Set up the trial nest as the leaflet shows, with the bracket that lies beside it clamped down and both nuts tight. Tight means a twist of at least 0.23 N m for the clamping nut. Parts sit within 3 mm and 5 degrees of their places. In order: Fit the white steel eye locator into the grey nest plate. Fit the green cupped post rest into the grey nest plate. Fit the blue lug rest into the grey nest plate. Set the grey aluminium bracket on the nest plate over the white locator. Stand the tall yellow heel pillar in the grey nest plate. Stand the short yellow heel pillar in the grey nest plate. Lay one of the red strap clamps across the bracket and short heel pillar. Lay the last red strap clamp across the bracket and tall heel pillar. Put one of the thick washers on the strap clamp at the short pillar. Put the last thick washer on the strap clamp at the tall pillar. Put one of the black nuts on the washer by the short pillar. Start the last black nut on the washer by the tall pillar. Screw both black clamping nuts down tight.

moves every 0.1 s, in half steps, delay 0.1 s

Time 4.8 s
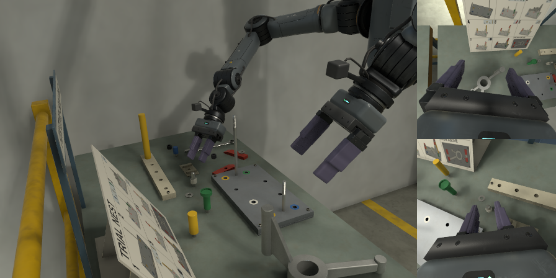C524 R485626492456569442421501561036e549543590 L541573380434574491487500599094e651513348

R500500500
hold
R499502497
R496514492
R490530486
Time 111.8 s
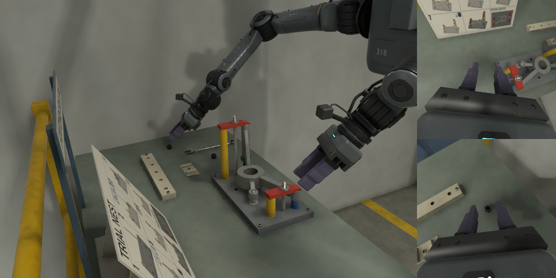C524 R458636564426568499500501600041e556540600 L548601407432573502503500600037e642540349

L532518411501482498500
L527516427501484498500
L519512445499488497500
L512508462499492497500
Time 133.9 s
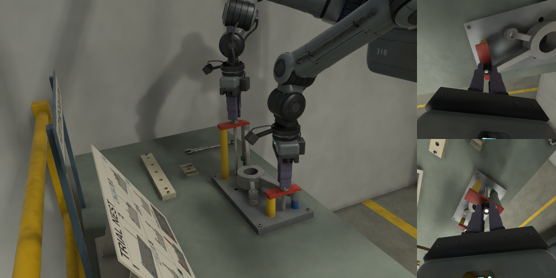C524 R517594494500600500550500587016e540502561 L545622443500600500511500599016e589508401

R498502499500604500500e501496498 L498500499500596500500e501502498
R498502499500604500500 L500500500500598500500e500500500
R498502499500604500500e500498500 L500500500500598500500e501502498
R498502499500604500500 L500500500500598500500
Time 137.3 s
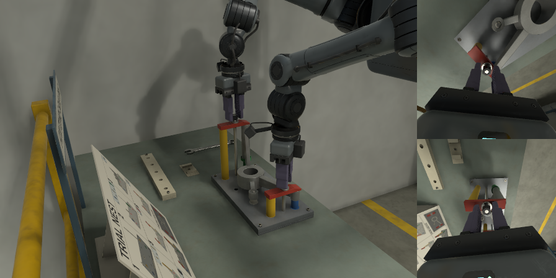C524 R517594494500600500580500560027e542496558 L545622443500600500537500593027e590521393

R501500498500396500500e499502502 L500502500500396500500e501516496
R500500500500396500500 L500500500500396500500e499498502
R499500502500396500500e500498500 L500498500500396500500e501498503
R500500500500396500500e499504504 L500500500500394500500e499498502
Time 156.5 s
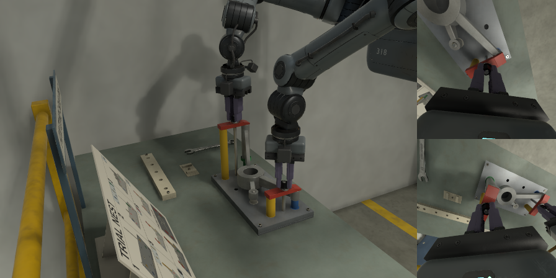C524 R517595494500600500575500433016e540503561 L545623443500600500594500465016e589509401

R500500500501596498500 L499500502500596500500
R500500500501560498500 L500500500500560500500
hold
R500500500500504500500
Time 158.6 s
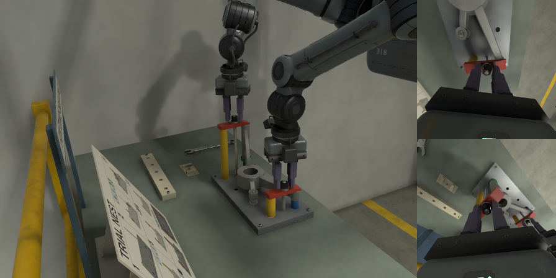C524 R517595494500600500599500484027e542498559 L545623443500600500598500521027e589514398

R500500500500396500500 L500502500500396500500
R500500500500396500500 L500500500500396500500
R500498500500396500500e499506504 L500500500500396500500
R500500500500396500500 L500500500500396500500
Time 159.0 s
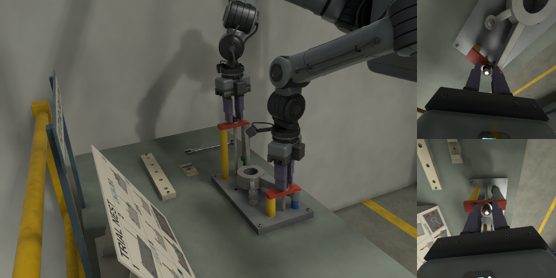C524 R517595494501600500580499561027e542496558 L545623443500600500552500585027e590521394

R500502500500396500500 L500500500500396500500
R501498498500396500500e499502502 L498500499500396500500e500504500
R500500500498396499500 L500502500500396500500
R499500502498396499500e500500506 L499500502500396500500e501496504
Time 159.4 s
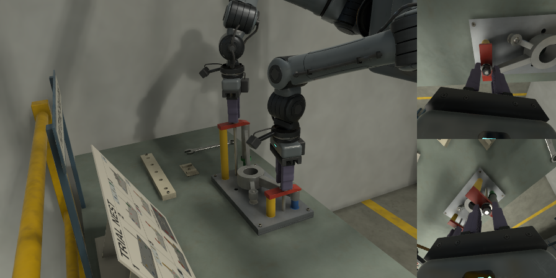C524 R517595494500600500512500599027e542497558 L545623443500600500475500597027e590525392

R500500500499396502500e499500502 L499500502500396500500e499496504
R500500500499394502500 L500500500500396500500e499492502
R500500500500394500500e500502500 L501500498500394500500
R500500500500396500500 L500498500500394500500e500496500
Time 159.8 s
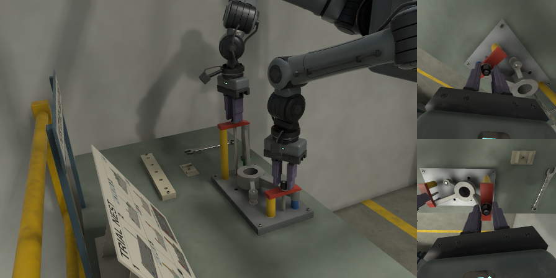C524 R517595494500600500436500577027e542496558 L545623443500600500413500549027e590525392

R500502500500396500500e501498498 L500500500500396500500
R501498498500396500500e497504501 L500500500500396500500e499502502
R502500501500396500500 L500502500501396498500e499502502
R500500500500394500500e500500500 L499500502500396500500e499498502
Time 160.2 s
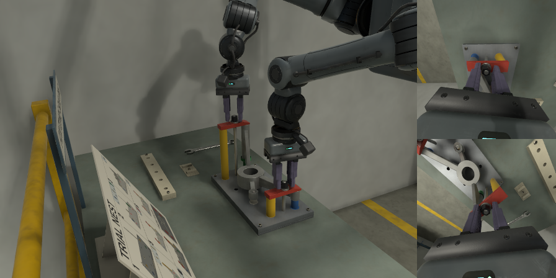C524 R517595494500600500400500508027e542497558 L545623443500600500404500471027e590525392

R500500500500396500500 L499500502500396500500e499504502
R500500500500404500500e501494498 L500498500500402500500e501500498
R500500500500440500500 L501500498500440500500
L501500498500480500500
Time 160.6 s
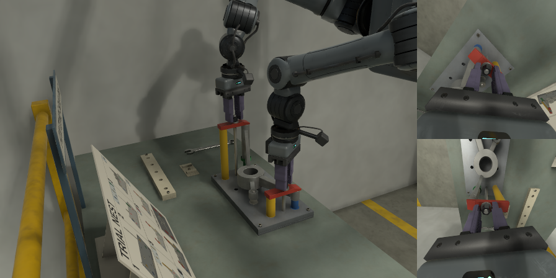C524 R517595494500600500424500435027e542496558 L545623443500600500453500412027e590526392

R500500500500498500500
R500500500500500500473 L500500500500500500473
hold
hold
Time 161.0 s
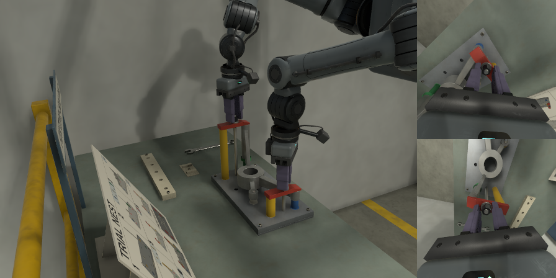C524 R517595494500600500430500429027e542496558 L545623443500600500461500408027e590526392

hold
hold
hold
R500500500500506500500 L500500500500508500500
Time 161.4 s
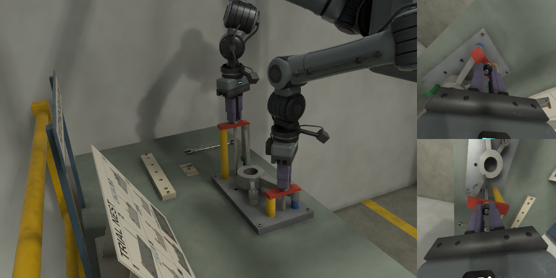C524 R517595494500600500430500429016e542496558 L545623443500600500461500408016e590526392

R500500500500542500500 L500500500500544500500
R500500500500580500500 L500500500500580500500e498476508
R498500499500594500500 L500500500500596500500
R498500499500596500500 L500500500500600500500e499468510
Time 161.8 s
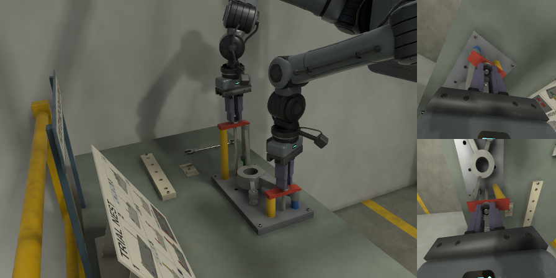C524 R517595494500600500407500462016e542498559 L545623443500600500427500432016e590523393

R498500499500598500500 L500500500500600500500
R498500499500598500500e494514505 L500500500500600500500
R498500499500598500500 L500500500500600500500
R498500499500598500500 L500500500500600500500
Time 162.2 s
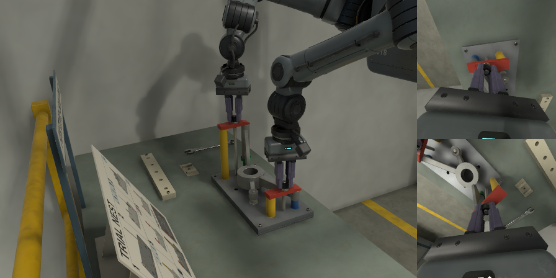C524 R517595494500600500407500536016e541502560 L545623443500600500400500502016e589517396

R498500499500598500500e500502500 L500500500500600500500e498470518
R498500499500598500500e503490497 L498500499500600500500
R498500499500598500500 L498500499500600500500
R498500499500598500500e497506501 L498500499499600502500e500490508
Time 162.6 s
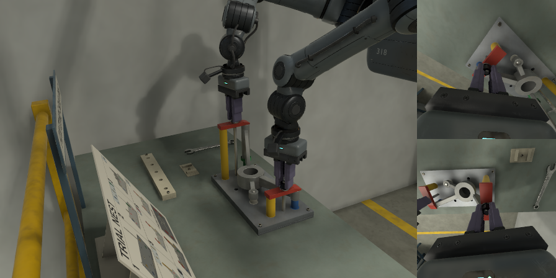C524 R518595494500600500456500590016e540502561 L545623443501600500430500571016e589511400

R498500499500598500500e501494498 L498500499499600502500e501502498
R498500499500598500500 L498500499500600500500
R498500499500596500500e499506502 L498500499500600500500e500500500
R498500499500596500500e503494497 L498500499499600502500e499504496
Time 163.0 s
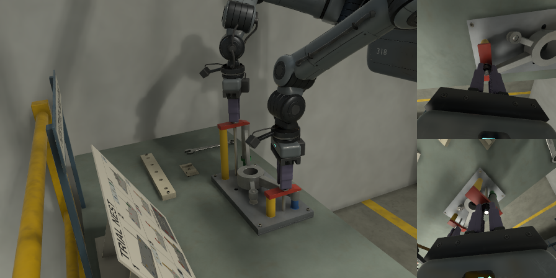C524 R518595494500600500530500595016e540503561 L546623443501600500500500600016e589508401

R498500499500598500500e503494499 L498500499499600502500e499504497
R498500499500598500500 L498500499500600500500e501500498
R498500499500598500500e500500500 L498500499500600500500e499496502
R498500499500598500500e503494499 L498500499500600500500e500500500
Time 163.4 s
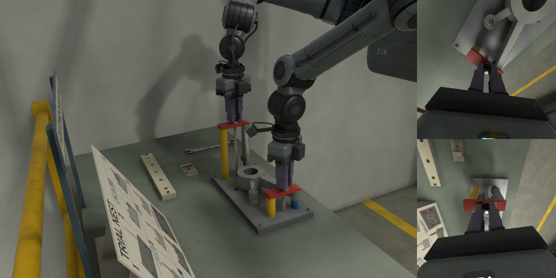C524 R517595494500600500587500549016e540503561 L545623443500600500569500572016e589509401

R497500501500598500500 L500500500500600500500e500500500
R498500499500598500500e499506502 L500500500500600500500e500498500
R498500499500598500500e501494498 L500500500500602500500e501500498
R500500500500592500500 L500500500500596500500e500500500
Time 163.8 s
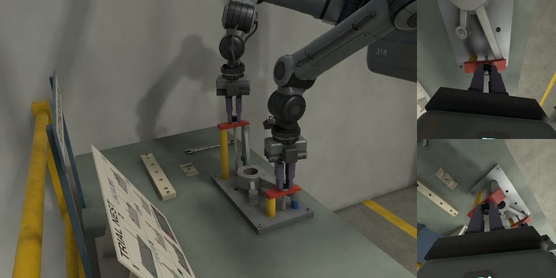C524 R517595494500600500597500477016e540503561 L545623443500600500600500504016e589509401

R500500500500558500500 L500500500500560500500
R499500502500522500500
hold
hold
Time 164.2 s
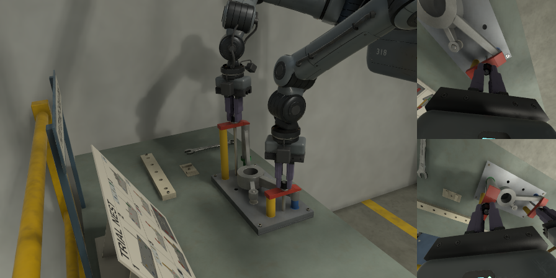C524 R517595494500600500584500446016e540504561 L545623443500600500595500469016e589509401

R500500500500518500500 L500500500500518500500
R500500500500530500500 L500500500500530500500
R500500500500522500500 L500500500500524500500
hold
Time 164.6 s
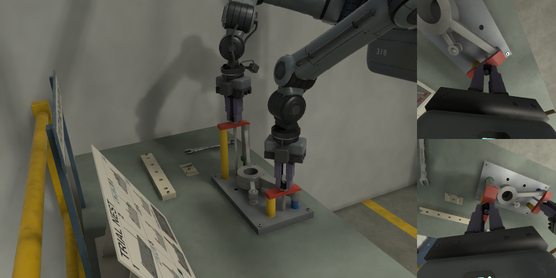C524 R517595494500600500577500436016e540504561 L545623443500600500591500458016e589508402

hold
R500500500500504500514 L500500500500502500514
hold
hold
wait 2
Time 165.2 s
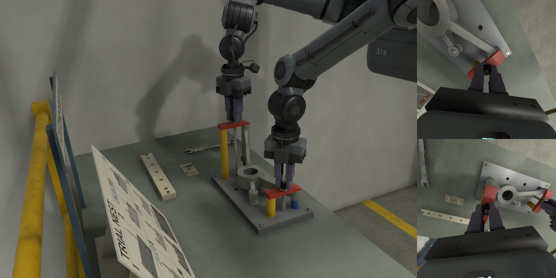C524 R517595494500600500576500435022e540504561 L545623443500600500590500456016e589507402

hold
hold
hold
R500476500e509472499 L499476502
R500448500500500500530e518448497 L499448502500500500530
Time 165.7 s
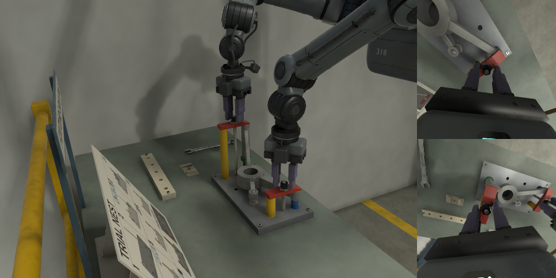C524 R517595494500600500575500434030e540504561 L545623443500600500590500455030e589507402

R497422501e523442501 L499422497
R498408508e532434506 L504408493
R496414534e536442526 L521414473
R494434565e539456550 L540434452
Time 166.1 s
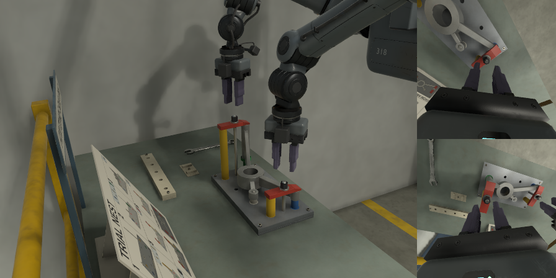C524 R517579495500600500575500434030e545492561 L546607442500600500590500455033e594497400

R494464588e540474567 L559464432
R492488600e533496575 L566490422
R493502596e528510572 L563502425
R493502584 L552500434
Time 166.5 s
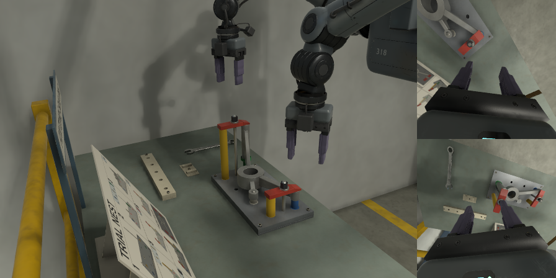C524 R516570513500600500575500434060e553486576 L557598429500600500590500455060e606489386

R495500563 L538500451e540506452
R495500542 L527500468e525520460
R498500520 L513502485
R498500506 L504500495
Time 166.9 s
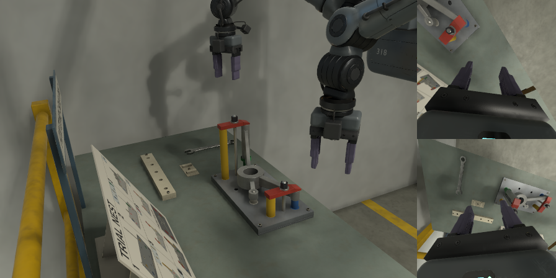C524 R514570528500600500575500434060e558489586 L566598417500600500590500455060e615490375

hold
hold
hold
hold
